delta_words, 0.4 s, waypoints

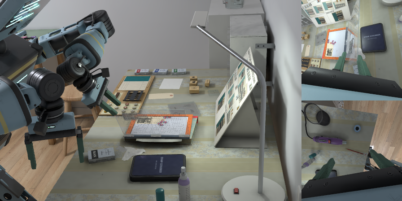R -280 554 938, -2 100 -2, -98 -2 -18, 110. L -167 595 1341, 59 77 22, -26 45 -85, 34. Base. Camera 808, -3 40 92, 100 7 0

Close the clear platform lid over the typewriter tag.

R right 0 tipaway 0 open 1 L right 12 up 29 away 82 tipnear 20 ccw 6 tipleft 8 close 1
